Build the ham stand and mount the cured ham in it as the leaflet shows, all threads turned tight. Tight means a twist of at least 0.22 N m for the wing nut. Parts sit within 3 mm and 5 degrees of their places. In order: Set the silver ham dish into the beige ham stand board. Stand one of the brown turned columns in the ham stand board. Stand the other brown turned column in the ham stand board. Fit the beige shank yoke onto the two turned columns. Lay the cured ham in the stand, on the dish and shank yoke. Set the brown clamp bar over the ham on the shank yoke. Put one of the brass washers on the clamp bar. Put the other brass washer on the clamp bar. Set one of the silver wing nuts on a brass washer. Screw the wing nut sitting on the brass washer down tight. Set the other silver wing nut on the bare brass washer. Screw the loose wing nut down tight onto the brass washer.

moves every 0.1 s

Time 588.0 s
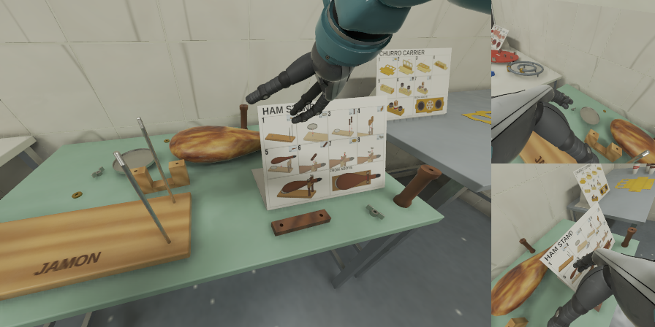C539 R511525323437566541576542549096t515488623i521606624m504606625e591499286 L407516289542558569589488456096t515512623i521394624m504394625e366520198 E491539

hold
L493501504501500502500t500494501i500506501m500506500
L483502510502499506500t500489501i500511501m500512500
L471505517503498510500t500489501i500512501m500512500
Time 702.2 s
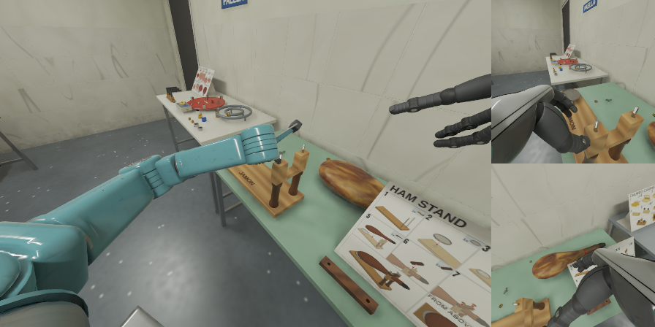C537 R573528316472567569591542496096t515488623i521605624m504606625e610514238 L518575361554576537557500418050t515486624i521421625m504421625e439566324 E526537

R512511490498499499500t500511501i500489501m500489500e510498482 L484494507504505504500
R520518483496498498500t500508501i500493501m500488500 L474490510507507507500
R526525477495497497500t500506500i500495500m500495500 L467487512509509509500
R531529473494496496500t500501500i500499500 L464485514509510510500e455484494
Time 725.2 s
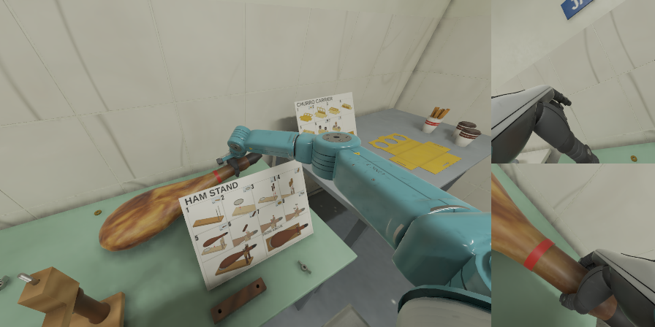C537 R493617390515599495462510592027t515525623i522569625m504564624e552552325 L360555302485577562565555447072t515513623i516394624m506456574e368545187 E476537

E618500
E622500
E609500
E581500
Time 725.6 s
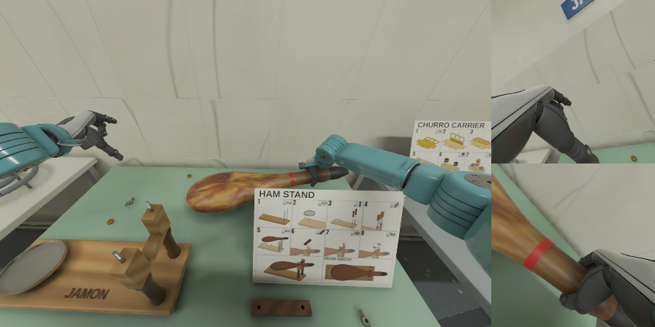C537 R573617371511599488512510599027t515525623i522569625m504564624e593552286 L413555359518577561531555422072t515513623i516394624m506456574e365545255 E505537

hold
hold
hold
hold
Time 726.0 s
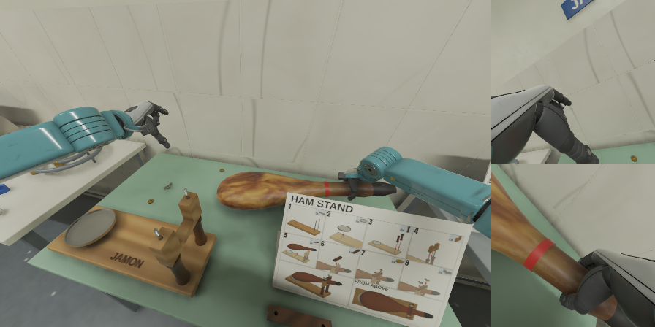C537 R595617357509599487528510596027t515525623i522569625m504564624e601552270 L435555371527577558518555418072t515513623i516394624m506456574e371545276 E514537

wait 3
L499500499
L502504502499501500500
L507511507496504499500
R498494500 L513520514492507498500e511516516
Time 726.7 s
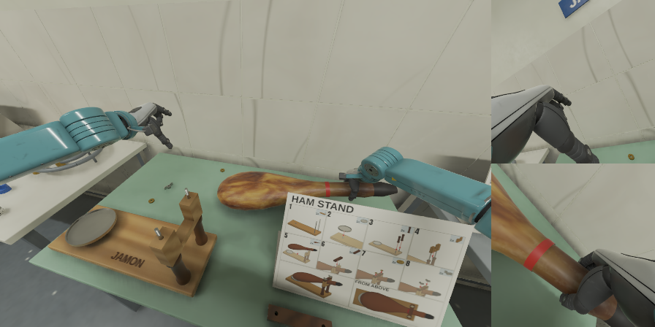C537 R595617357509599487528510596027t515525623i522569625m504564624e601552270 L437557372529578555516553417072t515513623i516394624m506456574e372546278 E514537

L520530519489509496500e516525521
L526540521488511493500e521531523
L529547521487512489500e525537522
L530554520487512485500e530545518
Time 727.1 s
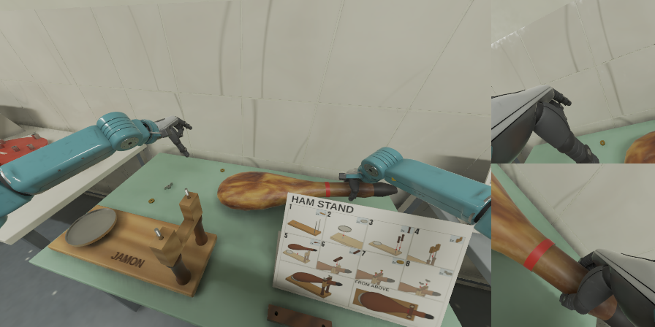C537 R595617357509599487528510596027t515525623i522569625m504564624e601552270 L449573380544583535506536407072t515513623i516394624m506456574e380558287 E514537

L528561517487510482500e533550512
L523566512488507480500e534552504
L517569507489503480500e534551497
L511569502491499481500e532546490
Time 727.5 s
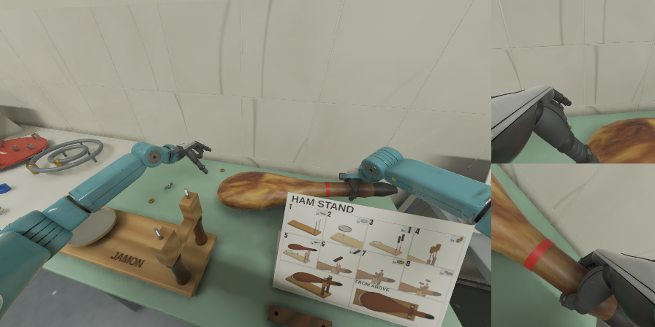C537 R595617357509599487528510596027t515525623i522569625m504564624e601552269 L460599385568572514503517401072t515513623i516394624m506456574e395579290 E514537

L506565497492496483500e528539487
L502556494493494487500e523531486
L500542493494494491500e516522489
L500524495497497495500
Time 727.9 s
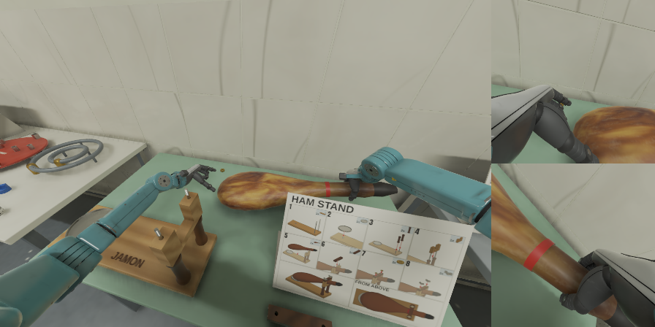C537 R595617357509599487528510596027t515525623i522569625m504564624e601552270 L463623384581558512511504401072t515513623i516394624m506456574e405593284 E514537

L499509497499499498500
hold
hold
hold
hold
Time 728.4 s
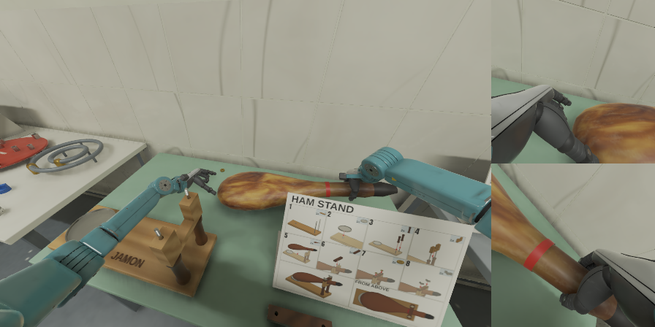C537 R595617357509599487528510596027t515525623i522569625m504564624e601552270 L463625383581557512512503401072t515513623i516394624m506456574e405594284 E514537

hold
hold
L498498499
hold
hold
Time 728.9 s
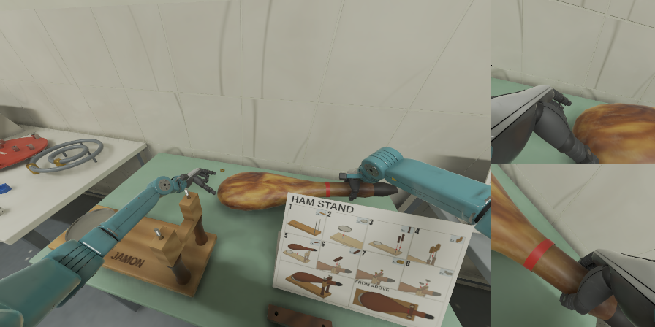C537 R595617357509599487528510596027t515525623i522569625m504564624e601552270 L462625383581557512512503401072t515513623i516394624m506456574e405594284 E514537

L499501499t500497501
L499509498500499500500t500491502i499505502
L499518496
L499525495
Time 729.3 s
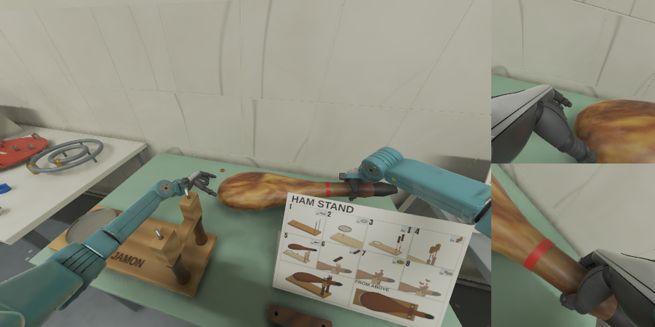C537 R595617357509599487528510596027t515525623i522569625m504564624e601552270 L462630382581557513513503401062t515505625i515399625m506456574e406595283 E514537

L498527495500499500500t501500500i500503501
L498526495t500494501i500508502m500500499
L498523496501499500500t500500499i501502500m500501500
L499514497t500495501i501504501m500500499
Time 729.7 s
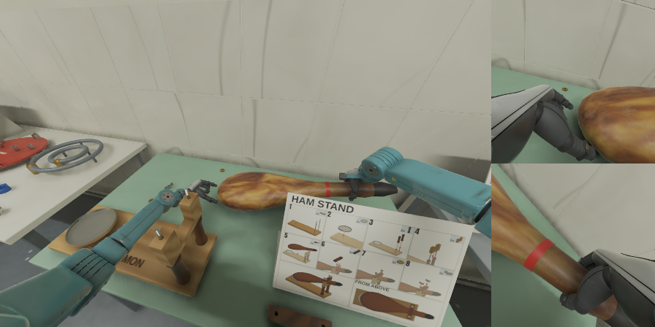C537 R595617357509599487528510596027t515525623i522569625m504564624e601552270 L462640381581557514514503401056t515501625i515404627m506456574e411598281 E514537

L499505498t500485501i500514502m500500497
Lt500499500i500501500m500499500
Lt500505499i500496499m500500501
hold
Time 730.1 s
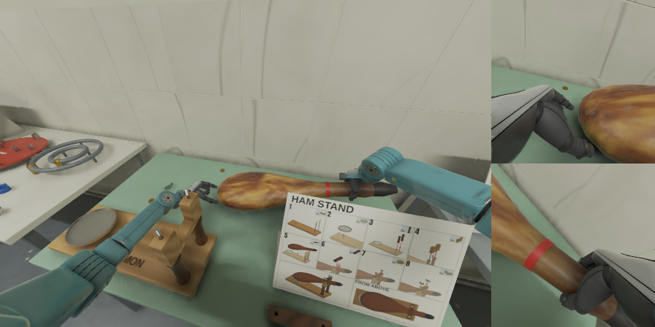C537 R595617357509599487528510596027t515525623i522569625m504564624e601552270 L462641381581557514514504401054t515500625i515405627m506456574e411599281 E514537

L501501499500500499500t500506499
L505504500i500499499
L508506500499499499500
L508507500499499498500
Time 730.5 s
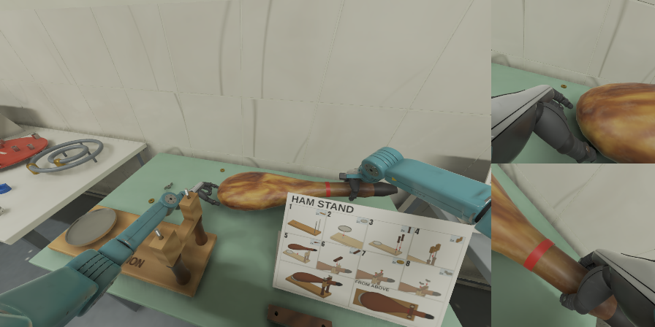C537 R595617357509599487528510596027t515525623i522569625m504564624e601552270 L465643381582556514515503401058t515503624i515403626m506456574e413599282 E514537

L508508500
L508507501500500499500
L508506501
L508506501
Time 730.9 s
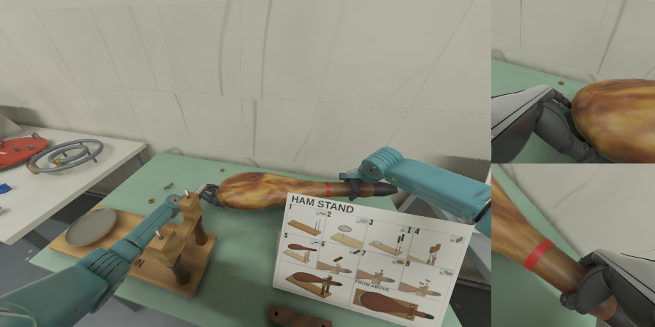C537 R595617357509599487528510596027t515525623i522569625m504564624e601552270 L468646381582555514515502401059t515503624i515403625m506456574e418600283 E514537

R495493500 L509504500
R493493500 L509501498
R491493501 L510498497
R489494502 L510497497
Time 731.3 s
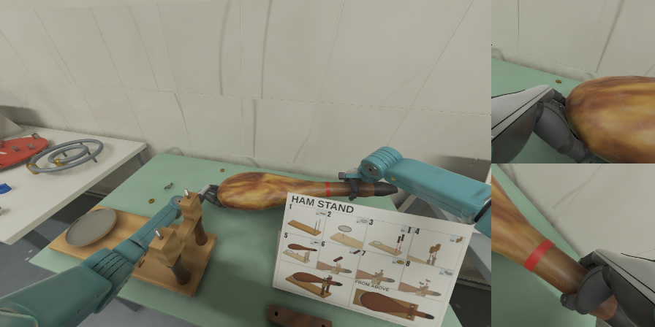C537 R595616357509599487528510595026t514525623i521569625m504564624e601552270 L471647381582555515516502401060t514504624i513400624m506456574e420601283 E514537

R488494502 L510497497500501499500
hold
Li504505502
Lt503500500i504506502
Li505507503m500500501
Lt504500500i505508503
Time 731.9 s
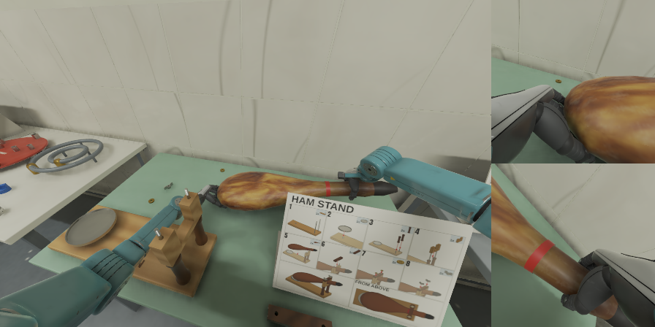C537 R595616357509599487529510595026t513526623i521569625m504564624e601552270 L472647381582555515517502401061t513504624i513398624m506457574e420601283 E514537

R488495501 L509497498i505509503
R487495501 L511495497t505500501i506510503
L512491497i506511503
L511487497
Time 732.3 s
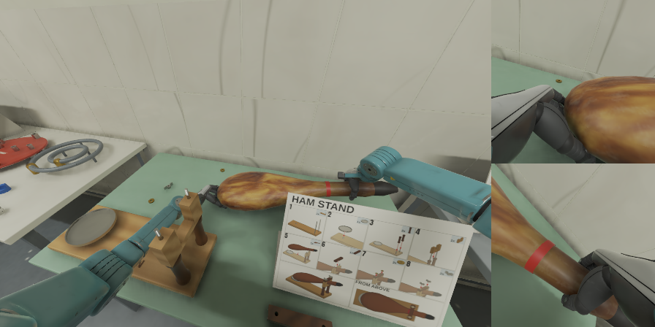C537 R595616357509599487530510595026t512526623i521569625m504564625e601552270 L472647380582555515517501402063t513505624i513398624m506456575e419601282 E514537

L511482498t505498501i505509503
R486493500 L512477498t504494501i503510503m500500498
R486486500 L512470499t503489501i503515503m500500497
R486478500 L512463500t504483502i504521504
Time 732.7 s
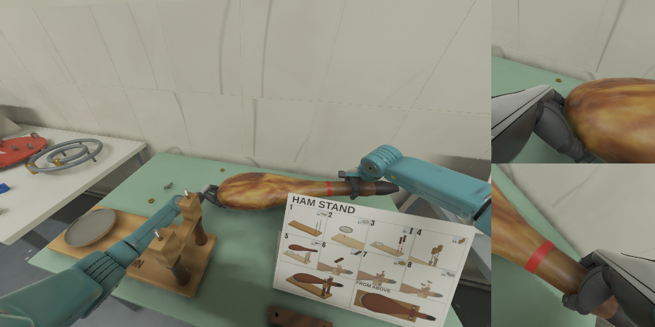C537 R595615356509599485530512595026t511527622i521570625m503565625e601552269 L472644378582556513517498401059t511501624i511399624m506456572e416600280 E514537

R486473500 L512457503m500500497
R486475499 L512458503t506490502i505516504m500500497
R486482499 L512466502t507494501i505513503e494494505
Lt508496501i505512503m500500497
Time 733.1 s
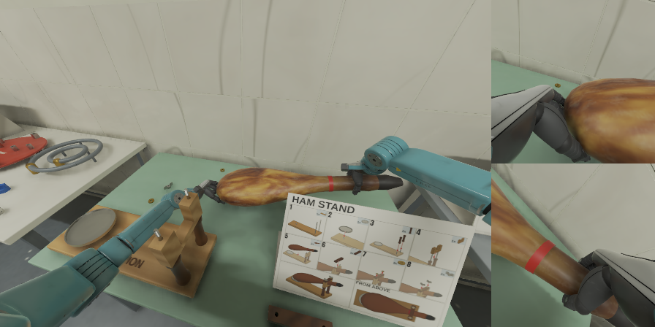C537 R595609357509599486530511595026t511527622i521570625m504565625e602549269 L472638379582556512517497402057t507499624i510398624m506455569e413599281 E514537

Lm500500497
L512476502t508497501i505510503m500500497
Lt508499501i505508503m500500497
Lt508500501i504507503m500501498
Lt508501501i504507502m500501500
R487485500 L511470502i505509503m500502502
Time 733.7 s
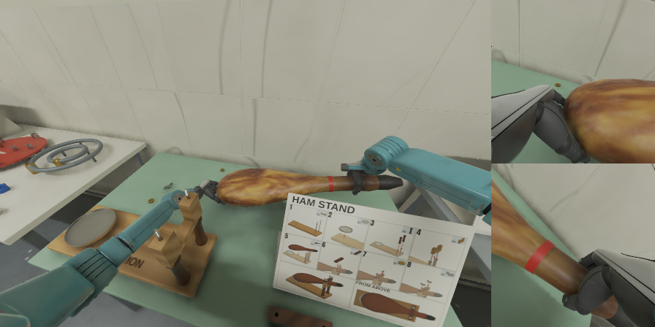C537 R595609356508599485530512595025t511527622i521570625m504564625e602548269 L472638379582555513517497402062t504502623i510395623m506455565e412599281 E514537

R487474499502497500500 L511464501t511495502i505515504m500501502
R488463500503497499500 L508459501504502498500i504517505
R490459499503497498500t504522493 L507463499502501497500i502510502
R493459499502498498500 L504466501t513491504i501503501
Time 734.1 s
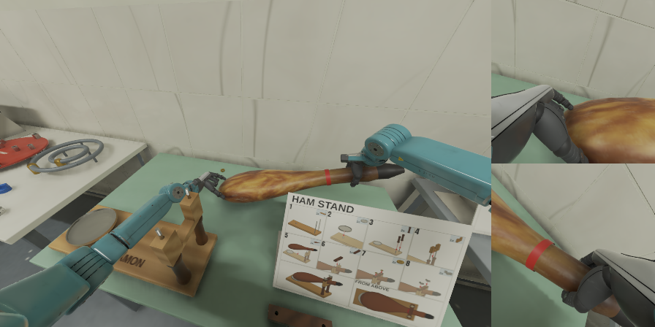C537 R592601357509599486528511595020t516531621i521571625m504561623e602544271 L474627380583554513514502401060t501506622i514406626m506456567e410597282 E514537

R496457499502499498500 L505466501501499497500t513497502i500495499m500500506
R498455499503499498500 L505465500t512498501i500495499
R502500498499500501500 L498505498500500501500t505503500m500500506
Lt501502500
